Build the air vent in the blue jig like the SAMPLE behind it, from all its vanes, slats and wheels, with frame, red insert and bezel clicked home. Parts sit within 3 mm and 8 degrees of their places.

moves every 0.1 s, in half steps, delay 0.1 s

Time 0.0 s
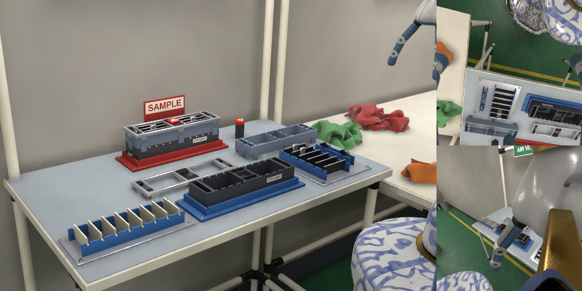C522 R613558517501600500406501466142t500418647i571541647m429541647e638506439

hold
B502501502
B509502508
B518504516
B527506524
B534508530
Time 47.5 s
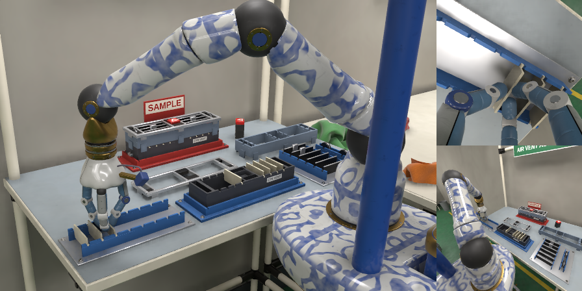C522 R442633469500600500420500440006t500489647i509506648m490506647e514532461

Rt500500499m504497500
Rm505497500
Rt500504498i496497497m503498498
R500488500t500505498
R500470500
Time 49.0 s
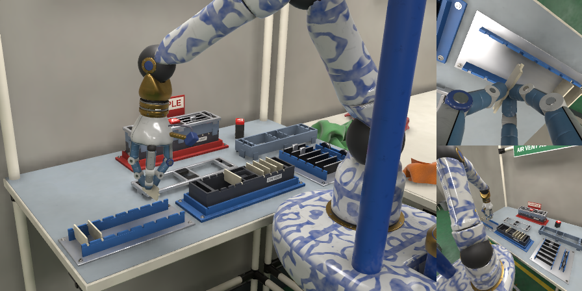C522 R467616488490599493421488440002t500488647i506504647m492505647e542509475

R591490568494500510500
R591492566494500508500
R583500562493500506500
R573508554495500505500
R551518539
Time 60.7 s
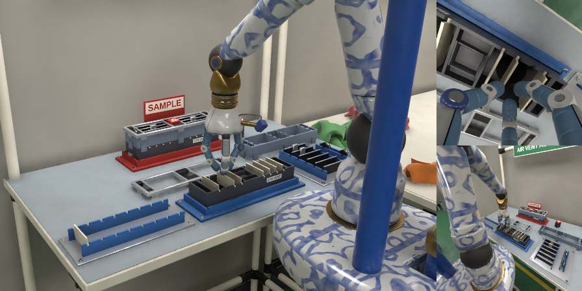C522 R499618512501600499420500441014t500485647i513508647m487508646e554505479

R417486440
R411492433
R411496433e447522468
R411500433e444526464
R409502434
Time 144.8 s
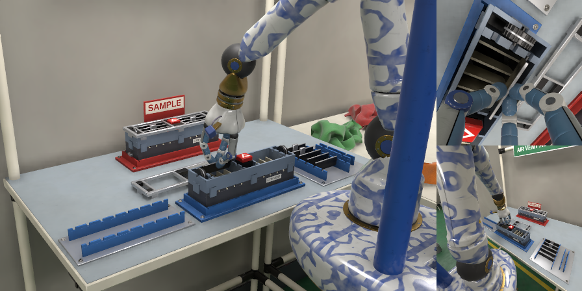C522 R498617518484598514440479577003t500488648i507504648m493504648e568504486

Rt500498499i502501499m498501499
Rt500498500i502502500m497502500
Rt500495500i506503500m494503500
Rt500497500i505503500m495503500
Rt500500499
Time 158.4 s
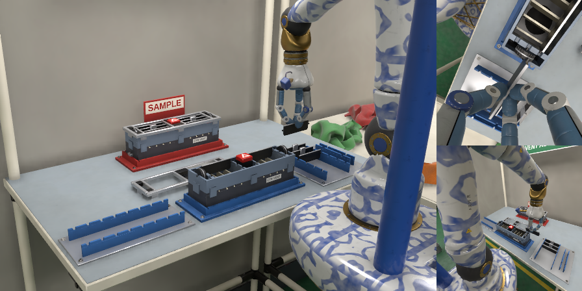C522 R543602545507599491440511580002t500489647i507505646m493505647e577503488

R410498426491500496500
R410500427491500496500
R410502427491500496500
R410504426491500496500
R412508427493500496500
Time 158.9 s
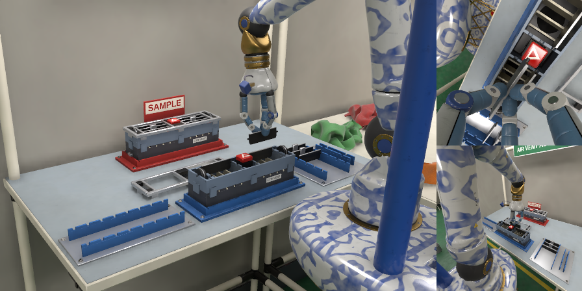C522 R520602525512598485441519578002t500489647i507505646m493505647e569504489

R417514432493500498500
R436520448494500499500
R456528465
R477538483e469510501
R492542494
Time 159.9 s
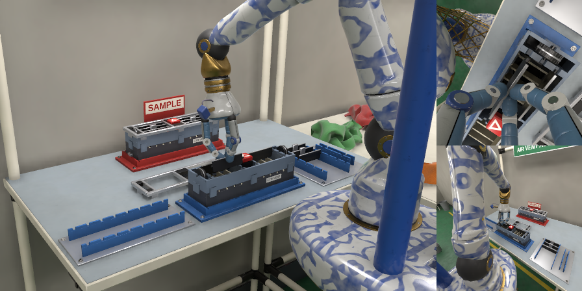C522 R503612511515597481442524577002t500489647i507505646m493505647e556508491

R498508499493500496500
R497516497486498493500
R496522499488498495500
R500522500
R500518500
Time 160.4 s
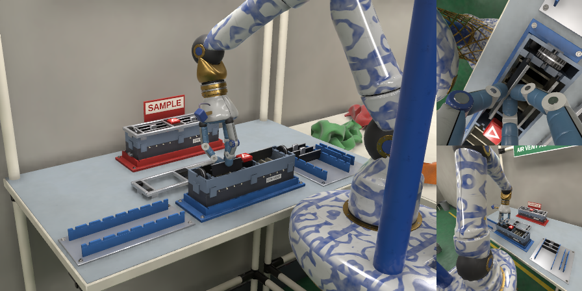C522 R503615510518595474442532575003t500489647i507506647m493505647e552511494

R500514500
R500508500i498497498
hold
hold
hold
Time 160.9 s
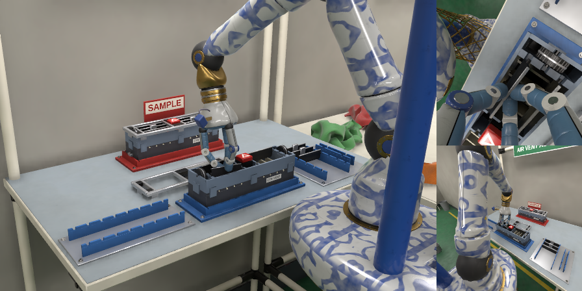C522 R503618510518595474442532575002t500490647i507505646m493505647e551511495

R500500500t500502499i498498499m502498499
Rt500501500i499499500m501499500
Rt500499500i501500500m499500500
Rt500499500i501501500m499501500
Rt500498500i502501500m498501500
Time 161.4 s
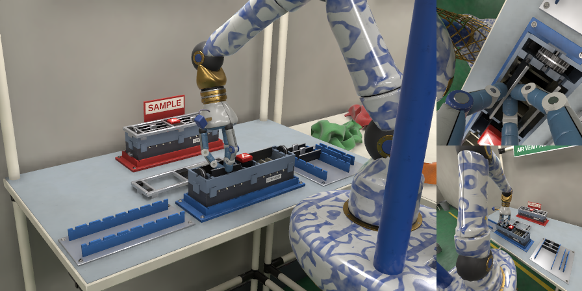C522 R503618510518595474442532575004t500488647i508506647m493506648e551511495

Rt500498500i503501500m497501500
Rt500496500i504502500m495503500
Rt500498499m495502499
Ri503501500
hold
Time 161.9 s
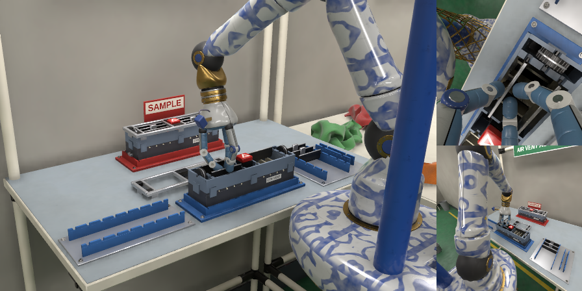C522 R503618510518595474442532575013t500485647i511508647m488508647e551511495

R500496500m499500500
R500480500
R502464501
R508460506
R516462517
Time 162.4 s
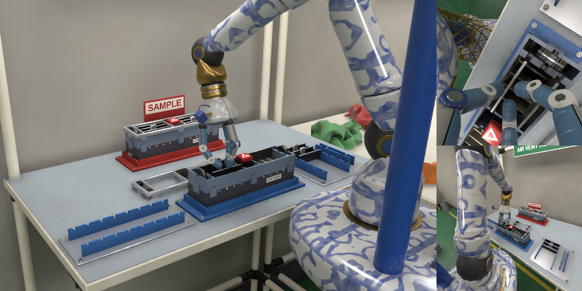C522 R503613511518595474442531575014t500485646i513508647m487508647e554510494

R536470536502500501500
R557476556505500503500
R571484569507502504500
R578488573510502506500
R578492575510500506500
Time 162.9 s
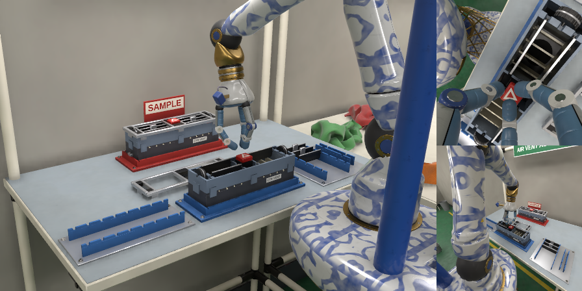C522 R516607524515596478442527577014t500485646i513508647m487508647e564506493

R579496577510500506500
R579500577509500504500
R577500578511500503500
R579500577512500505500
R579502577512500505500
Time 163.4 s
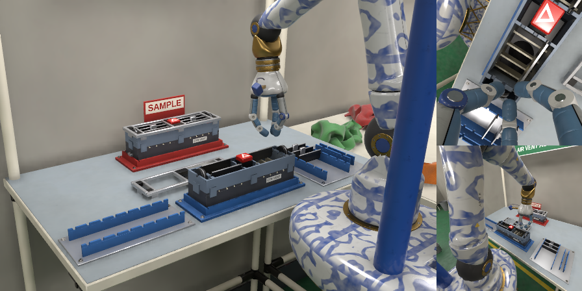C522 R538606546508599487440516579014t500485646i513508647m487508647e571505494

R576506576512500505500
R574510576510500506500
R574516572510500506500
R568524568509500504500
R555530554509500504500
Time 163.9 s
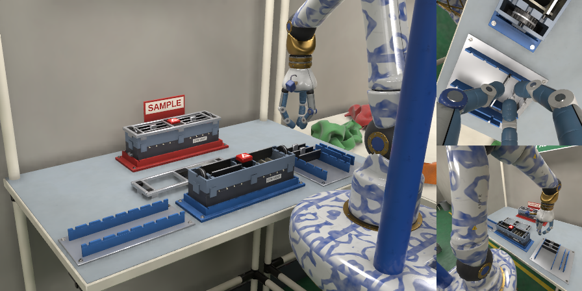C522 R556609564503600494440507580014t500485646i513508647m487508647e573506500

R541538541509500502500
R525548525507500502500
R511558512505500503500
R505568505504500501500
R502570501
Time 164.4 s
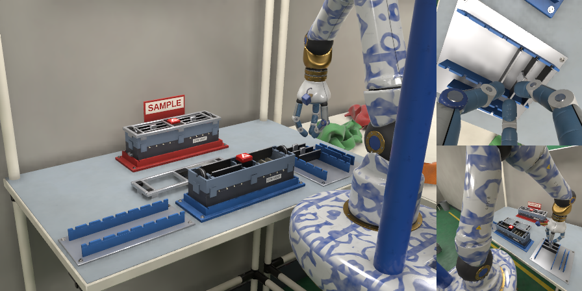C522 R564621572500600499440501580014t500485646i513508647m487508647e571509509

R500558500
R498538500
R500518498
hold
hold
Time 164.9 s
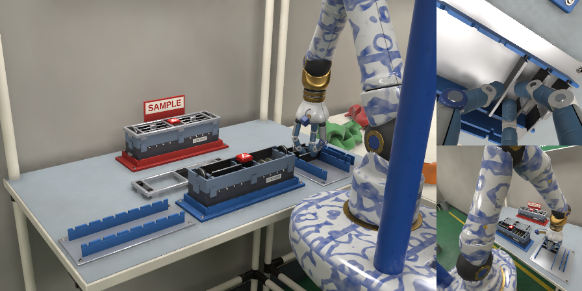C522 R564633572500600500440500580014t500485646i513508647m487508647e569512514

hold
Rt500504501i496497500m504497500
hold
Rt500505500i495497500m505497500
Rt500506500i495497500m505497500
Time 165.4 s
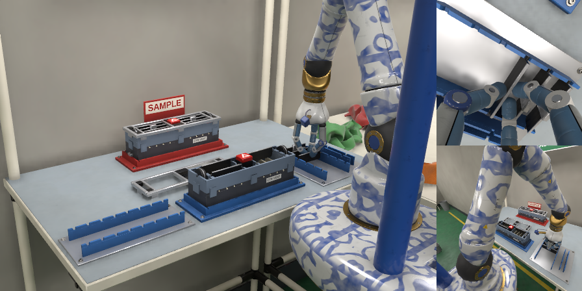C522 R564632572500600500440500580006t500489647i509506647m490506647e569512514

Rt500501499i495497499m505497499
Ri495496499m505496499
Rt500505497i496497497m504497497
Rt500506498m502498498
R500490500
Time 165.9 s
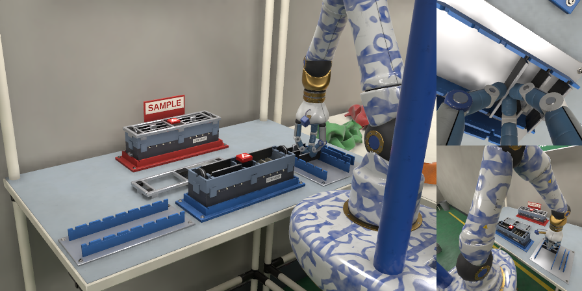C522 R564632572500600500440500580002t500489647i507505647m493505647e569512514

R500470500
R500444500
R500420500498500499500
R498414499495500497500
R494422493493500496500
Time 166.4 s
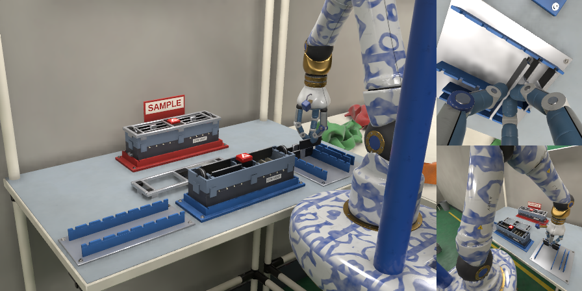C522 R564617572501600499440502580002t500490647i507505647m493505647e573508506

R486436485493500496500
R476450471493500496500
R462460456493500496500
R448468441492500494500
R442480430490500494500
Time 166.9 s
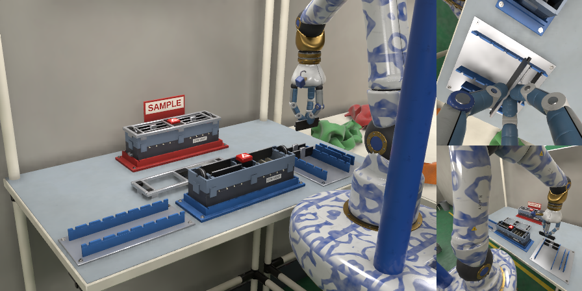C522 R556604563506600493440509580002t500490647i507505647m493505647e574505497

R436488423490500494500i498497499m503497498
R433494420488500493500
R432498418488500493500
R433504420488500495500
R435510421490500494500
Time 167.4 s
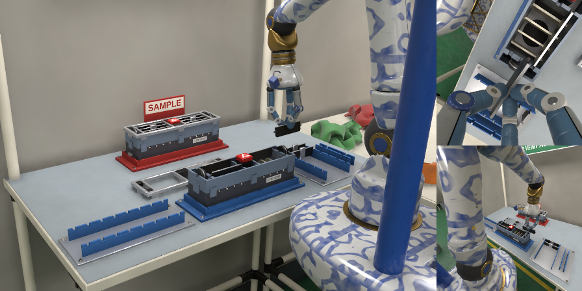C522 R539603542512598484441520578002t500490647i507505647m493505647e573504491

R447518437493500496500
R462524456493500498500
R480532476
R491540490
R498534499
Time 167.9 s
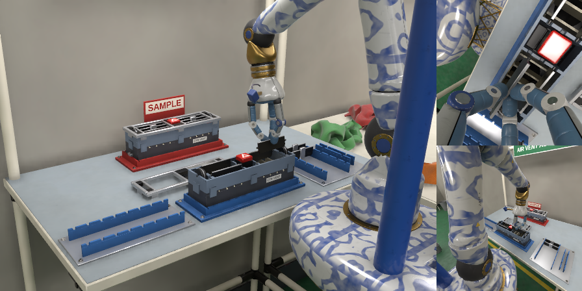C522 R530610531515597480442525577002t500490647i507505647m493505647e568505493

R500518500
hold
hold
hold
R500512502498500500500
R502524501498500499500
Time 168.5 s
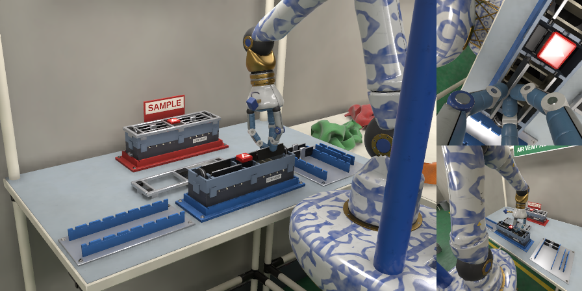C522 R530612531514597480441524577002t500490647i507505647m493505647e567506494

R502528501496498499500
R500520500
R500510500
Ri498496498m502498499
hold
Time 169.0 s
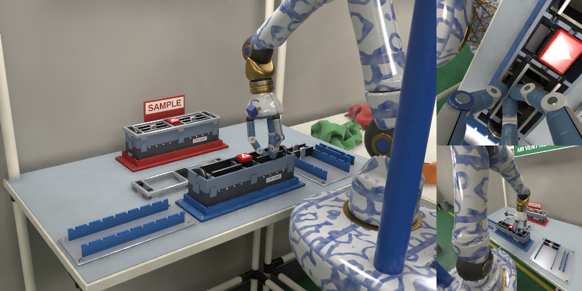C522 R531618531515596478441526576002t500490647i507505647m493505647e565507497

R500500500
Rt500503498i499497499
Rt500501500i500499500m501499500
Rt500499500i501500500m499500500
Rt500499500i501501500m499501500
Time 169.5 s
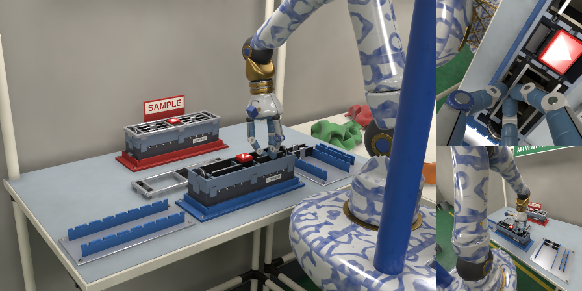C522 R531618531515596478441526576004t500489648i507505647m492505647e565507497

Rt500498500i502501500m498501500
Rt500498500i503501500m497502500
Rt500495500i506503500m495503500
Rt500495499i506503500m494503500
hold
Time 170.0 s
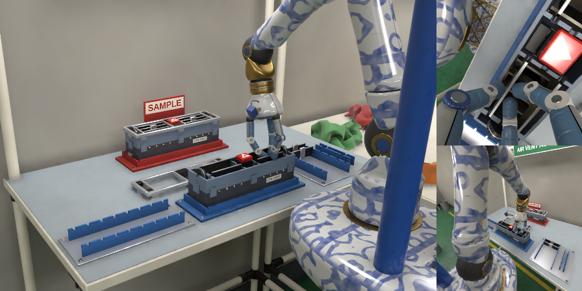C522 R531618531515596478441526576014t500484648i512508647m488508647e565507497

Rt500499499i503501500m497501500
R500496500
R500480500
R502464501
R506458509
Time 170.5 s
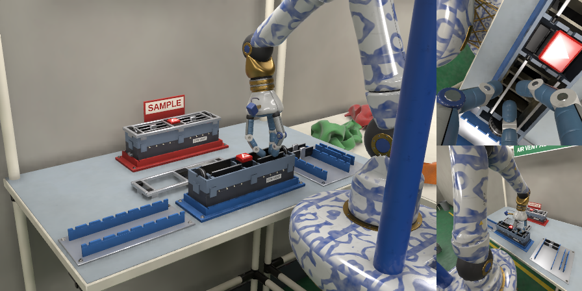C522 R531614531515596478441526576019t500483647i515509647m485509647e566506495

R513462519
R527470543505500503500
R542478568508502506500
R554486584510502506500
R558494593512500505500
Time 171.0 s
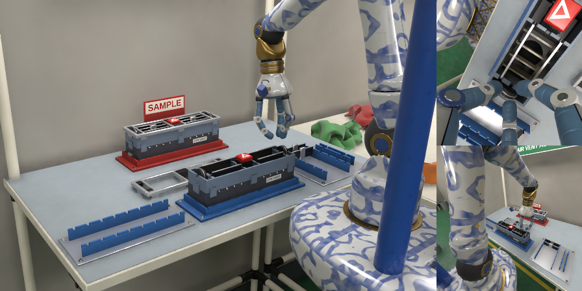C522 R540607547511598483441520578019t500483647i515509647m485509647e570505495

R558500593512500507500
R558504593512500507500
R557510591512500507500
R553516588514500507500
R547526575512500505500
